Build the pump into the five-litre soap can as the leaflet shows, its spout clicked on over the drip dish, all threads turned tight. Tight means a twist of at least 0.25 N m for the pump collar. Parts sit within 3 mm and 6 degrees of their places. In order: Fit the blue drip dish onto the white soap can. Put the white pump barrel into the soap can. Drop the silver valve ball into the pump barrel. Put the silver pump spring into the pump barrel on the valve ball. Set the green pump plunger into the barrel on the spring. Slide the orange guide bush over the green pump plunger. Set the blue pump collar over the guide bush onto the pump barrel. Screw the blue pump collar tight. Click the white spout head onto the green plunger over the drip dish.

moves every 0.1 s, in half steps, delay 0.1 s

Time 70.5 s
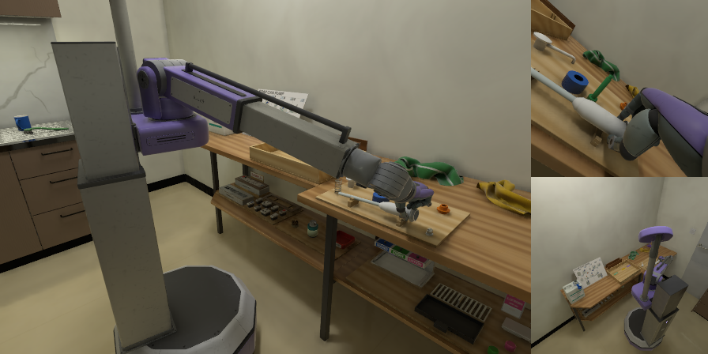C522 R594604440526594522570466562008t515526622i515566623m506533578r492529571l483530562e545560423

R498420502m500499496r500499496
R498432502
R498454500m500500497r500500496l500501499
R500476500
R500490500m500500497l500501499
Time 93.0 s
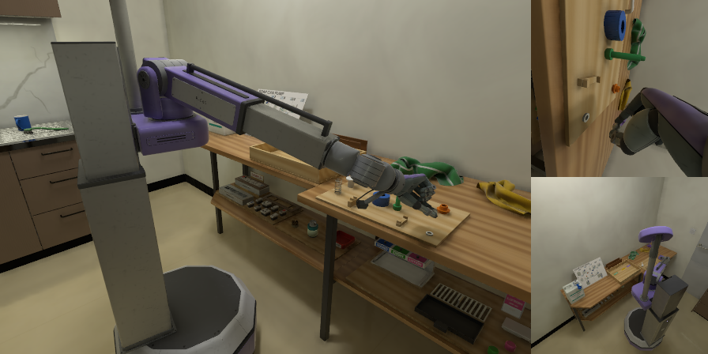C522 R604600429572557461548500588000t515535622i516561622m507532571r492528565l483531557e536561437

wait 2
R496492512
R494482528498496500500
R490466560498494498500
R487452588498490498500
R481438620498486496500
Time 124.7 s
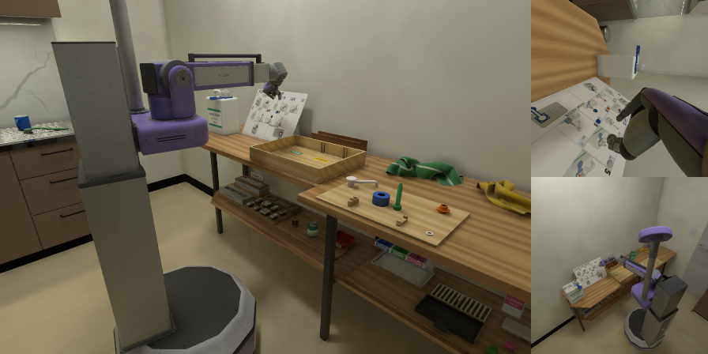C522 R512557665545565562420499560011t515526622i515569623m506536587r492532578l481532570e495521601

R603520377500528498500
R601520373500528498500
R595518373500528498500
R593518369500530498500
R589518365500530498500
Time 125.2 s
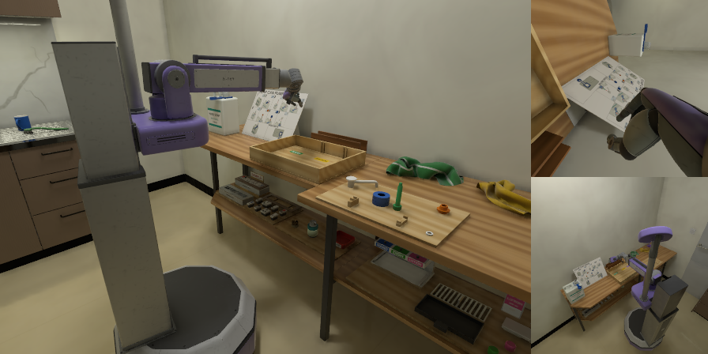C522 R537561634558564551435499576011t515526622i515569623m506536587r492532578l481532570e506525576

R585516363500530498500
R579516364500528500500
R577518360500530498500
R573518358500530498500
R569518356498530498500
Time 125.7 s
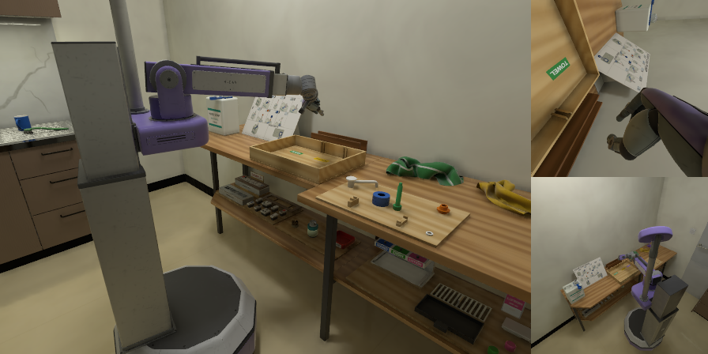C522 R557566600569562536456498590011t515526622i515569623m506536587r492532578l481532570e513529551

R563518354498528498500
R559520352498530498500
R555520350500530498500
R551520350500530498500
R547520346498528498500
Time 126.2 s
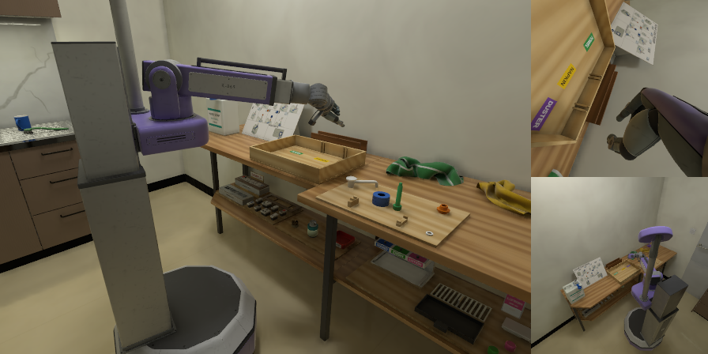C522 R573571564577561518478498598011t515526622i515569623m506536587r492532578l481532570e518533526

R543522346498528498500
R539522346498528498500
R537522344498530498500
R533522344498528498500
R529526344498528496500
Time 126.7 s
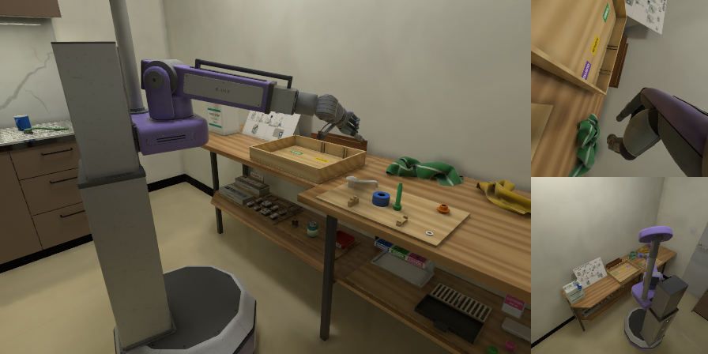C522 R582576525580560500501499600011t515526622i515569623m506536587r492532578l481532570e520538501

R527528344498526496500
R525530342496526496500
R525532350496524498500
R521536362498524498500
R517534388498518500500
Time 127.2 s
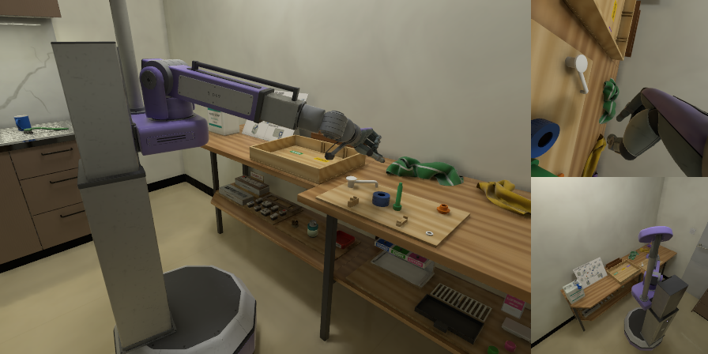C522 R589583486580558482522499598011t515526622i515569623m506536587r492532578l481532570e522545476

R513530418498514500500
R510522450
R504512476500506500500
hold
R500500498
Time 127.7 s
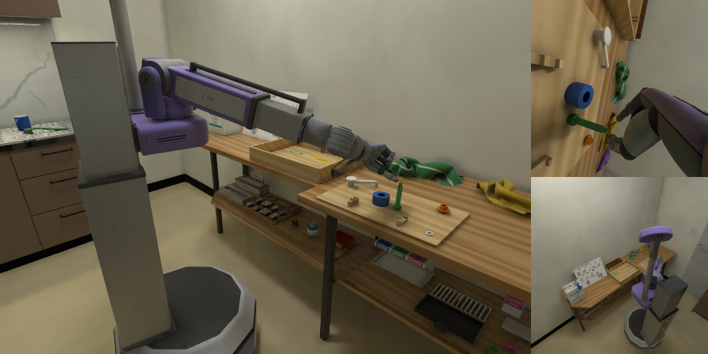C522 R591590467578557474532500595011t515526622i515569623m506536587r492532578l481532570e524551464

hold
hold
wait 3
R498498504
hold
hold
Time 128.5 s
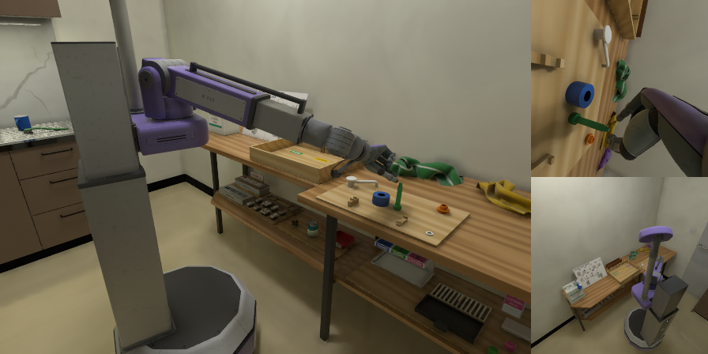C522 R591590467577557474533500595011t515526622i515569623m506536587r492532578l481532570e524551464

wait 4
R502506500
R506516500
R514532496
R518544494498498500500
R518544494
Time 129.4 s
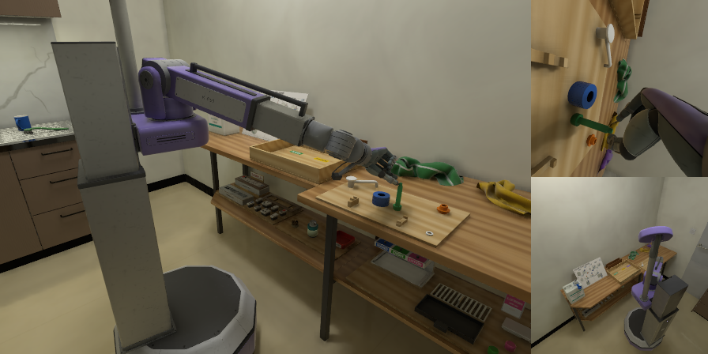C522 R593593467577557474533500595011t515526622i515569623m506536587r492532578l481532570e525554464

R514536496t500501500i500497500
R508522498t500502500i500495500m500500499
R504510500t500507498i501490498m500499497r500499498l501500498
Rt500499500i500499500m500501500r499500500l501500500
R500498500t500500501i500503500m500501501
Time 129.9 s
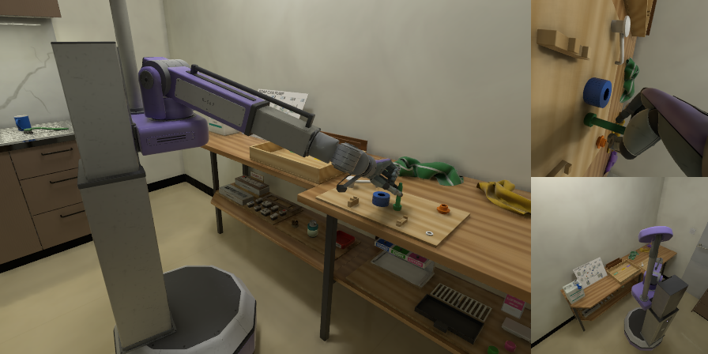C522 R596601466578557474532500595006t515529621i516564622m506536586r492531578l482532570e529561462

Rt500500501i500503500r500500501
Rt500504501i500497500
Rt500505500i500498500
Rt500506500i501496500
Rt500505500i500499500
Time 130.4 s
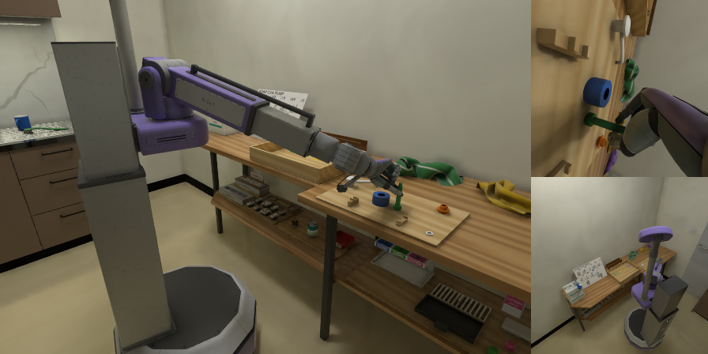C522 R596601466578557474532500595003t515532622i516563622m506537587r491531578l482532570e529561462

Ri501496499
Rt500504498i500494499m500499499r500500499
Rt501510495i501489497m500498496r500499496l501500497
Rt502515494i502486496l502499496
Rt502514494m501498496r500499496
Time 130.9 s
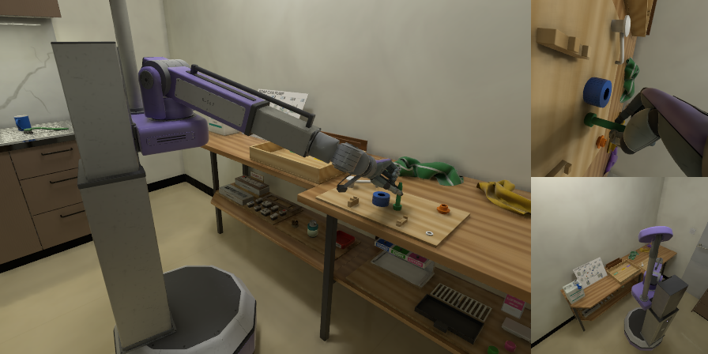C522 R596601466578557474532500595000t515535622i516560622m506536585r491531577l482532569e529561462

R498496500m501498496r500499496l502499496
R498492500m500498496r500499496l501499496
R498478500m500499496r500499496l501499496
R500462502t501513495m500499496r500499496l501500496
R500448502m500499496r500499496
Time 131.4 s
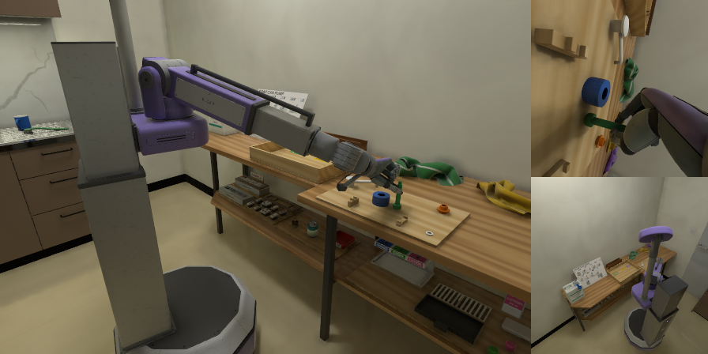C522 R596599466578557474532501595000t515536621i516560622m507533579r492530572l484530563e529559462

R500440500m500499496r500499496l500500498
R498448500m500499496r500499496l500500498
R498464500
R500484502t502513495m500500497r500500496l500501499
R500494500
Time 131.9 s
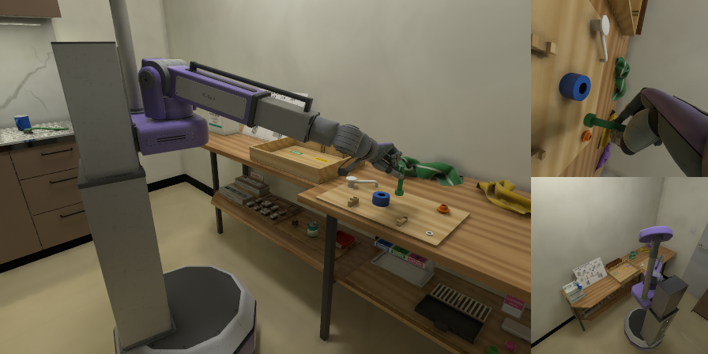C522 R596588466578557474532501595000t515536621i516560622m507532573r492528567l483530558e528549463

hold
Rm500501498r500501497l501500500
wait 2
R498496512
R494490528500498500500
R490482558502492500500
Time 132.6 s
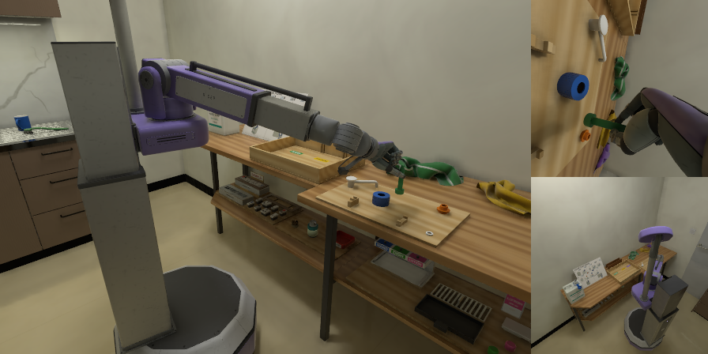C522 R596587466578557474532500595000t515536621i516560622m507533570r492529564l483531556e528549463

R485476586502488500500
R481470616502484500500
R477466636500480500500
R475464648502478500500
R475464650502476500500
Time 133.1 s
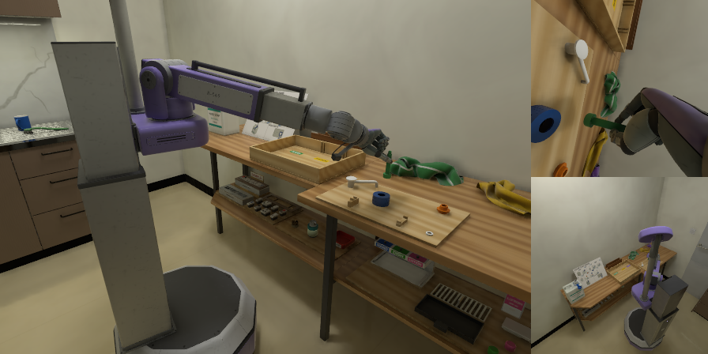C522 R593581489580558482522500598000t515536621i516560622m507533570r492529564l483531556e526544479

R473464650502476500500
R471466650502476500500
R467468650502474500500
R465470650502474500500
R463470648502474498500
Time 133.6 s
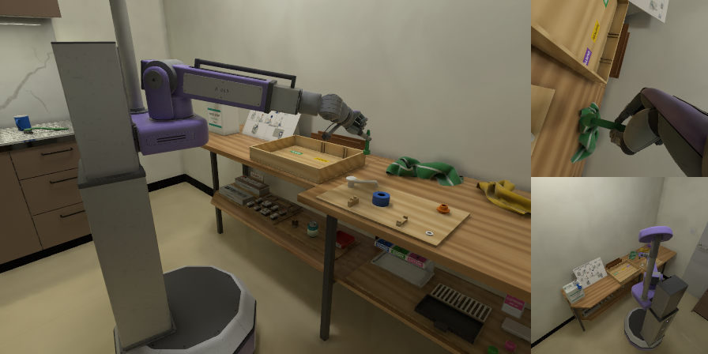C522 R586573527581558499502499600000t515536621i516560622m507533570r492529564l483531556e522537503

R459470648502472498500
R455472646502472500500
R453472644502472500500
R449472644502472500500
R445474642502472498500
